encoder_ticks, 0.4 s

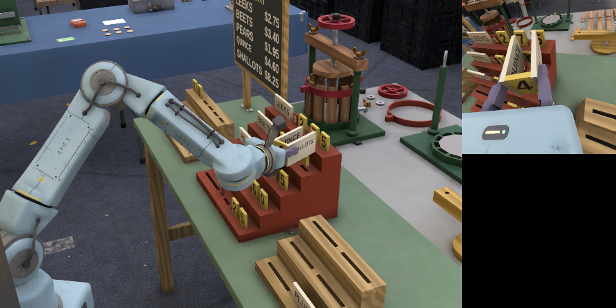R joints 29 43 -58 105 -21 -80 -98, 397 -568 244, 79 -58 -18, -59 -80 0, 48. Torso joints 435. Base. Camera -798 -641 893, 86 16 -48, 17 -99 -3
2381,2539,1386,3244,1804,1141,928,48,435,0,0,2048

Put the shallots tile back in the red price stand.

2389,2544,1393,3239,1802,1134,931,8,435,0,0,2048
